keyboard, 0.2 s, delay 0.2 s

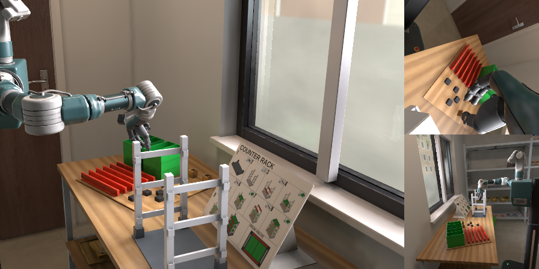R -186 489 1419, 29 93 21, -71 7 70, 19, tips 15 30 124, 24 64 125, 6 63 125, -10 40 64, -22 40 57. Base. Camera 776, 1 30 95, 100 -2 0

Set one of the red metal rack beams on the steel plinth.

> a30 f28 w36 k3 q12 little 0 0 1
